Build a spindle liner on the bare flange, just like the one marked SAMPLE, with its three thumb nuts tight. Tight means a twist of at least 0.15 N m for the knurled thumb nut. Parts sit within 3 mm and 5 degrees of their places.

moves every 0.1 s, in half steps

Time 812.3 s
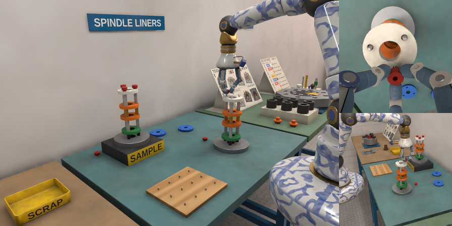C517 R556556505500600500400500508017t500484647i514508647m485509646e610480446

R500510500
R500508500
R500508500
hold
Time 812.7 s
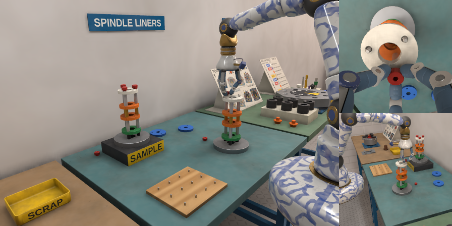C517 R556558505500600500400500508017t500484647i514508647m485509646e610480446

hold
R500502500500542500500t500509496i489494495m509495496
R500502500500586500500t500510495i487493494m511494495
R498502501500606500500i487493493m511493495e488496491
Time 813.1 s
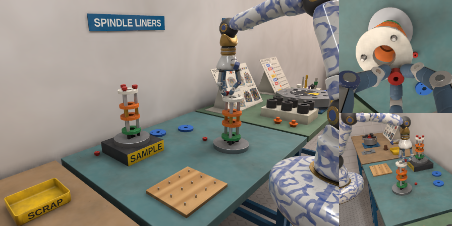C517 R556558505499600500411500545016t500485647i514508647m486509646e609480445

R498502501500608500500t500510495i486492493
R498500501500608500500
R500502500499608498500
R500502500499608498500
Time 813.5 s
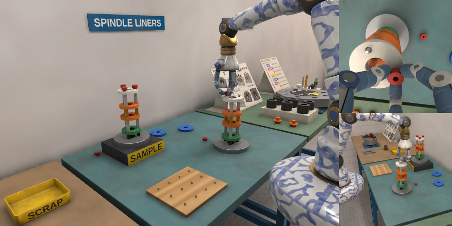C517 R556558505500600500468500595016t500485646i514507647m486509647e606479443

R498500501500608500500
R498500501500608500500
R500502500500608500500
R500502500500606500500e493498495
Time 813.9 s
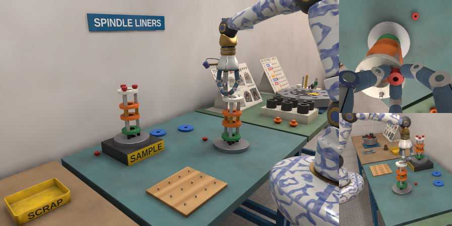C517 R555558505499600500544500590016t500485646i514508647m486509647e602478441

R500500500500606500500
R498500501499608498500
R498500501499608498500
R500502500500606500500
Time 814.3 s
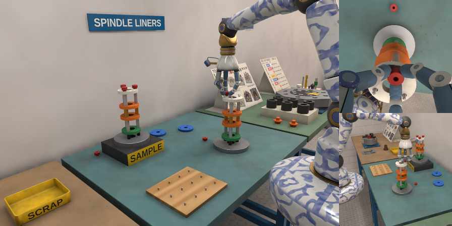C517 R555558505500600500594500534016t500485646i514508647m485509647e600478440

R500500500500606500500
R500500500500608500500
R498502501500606500500
R500500500499606498500
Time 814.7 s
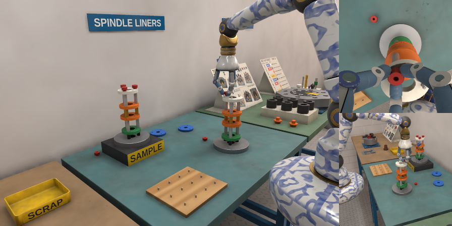C517 R555558506499600500591501459016t500485646i514508647m486509647e598478438

R500500500499600498500e495500499
R500500500500564500500
R500500500500526500500
hold
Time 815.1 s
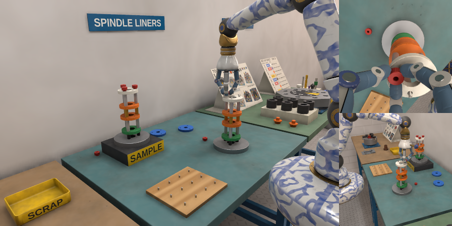C517 R555558506499600500568500427016t500485646i514508647m486509647e597478438

hold
R500500500500494500500t500508497i489495495m508495496
R500500500500482500500t500503499i496498499m503498499
R500500500500448500500t500499500i501500500m499500500
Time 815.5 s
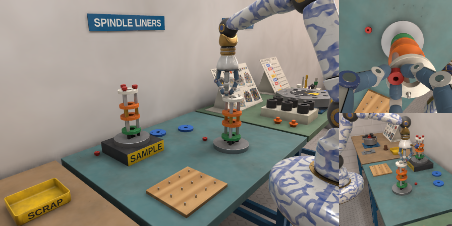C517 R556558506500600500575500434017t500484647i514508647m485509647e597478438

R500502500501412502500t500499500i501500500m499501500
R497502499501392502500t500498500i502500500m499501500
R500500500500388500500t500498499i502500499m499502499
R500500500500388500500t500495500i504502499m496502500
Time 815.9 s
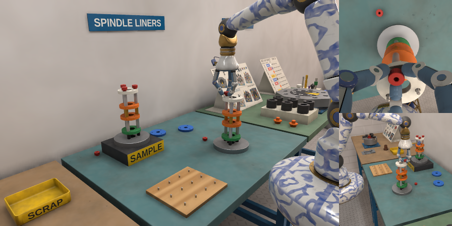C517 R555558505500600500600500505022t500482646i516509647m484510647e599478439

R500500500501388502500t500496500m497501500
R500498500501388502500
R502498499500388500500i501501500e518502510
R502500499500388500500
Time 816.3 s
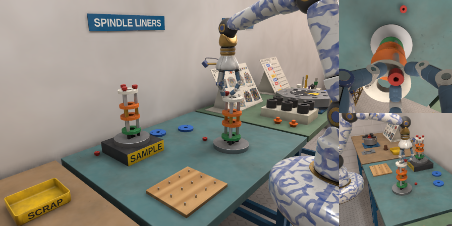C517 R555558505500600500565500576028t500478647i519511647m481511647e601478440

R502500499500388500500
R500500500500388500500
R500500500500388500500
R501500502500388500500
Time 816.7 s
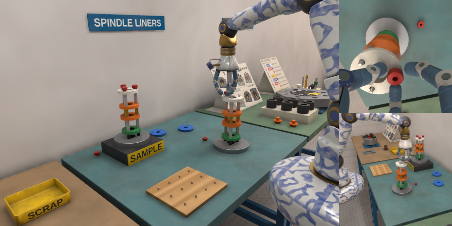C517 R555558505500600500489500599028t500478647i519511647m481511647e604478442

R500500500498388501500
R500500500498388501500e518506515
R503500501500388500500
R502500499501388502500
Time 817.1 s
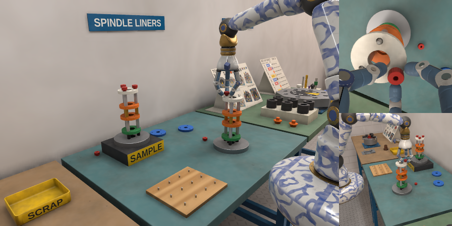C517 R556558505500600500421500561028t500478647i519511647m481511647e607479444

R500500500500388500500
R500500500500388500500
R500500500500388500500e522510517
R500500500500388500500
